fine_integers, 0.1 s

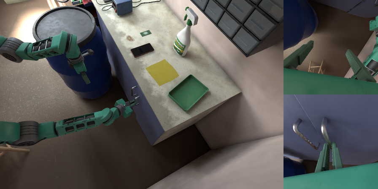R 557 -236 182, 85 22 -47, 25 -97 0, 10. L 330 -25 375, 0 0 -100, 0 -100 0, 104. Base. Camera 381 -584 1106, 23 37 -90, 89 -45 4
55672,-23645,18155,-25679,-3231,-15378,974,33019,-2486,37520,-31407,6,-19,10400,0,0,0

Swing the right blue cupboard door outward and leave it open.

51912,-25116,18348,-25453,-3697,-15374,15,32854,-2651,37482,-31416,6,-8,10400,-9,-3,-2
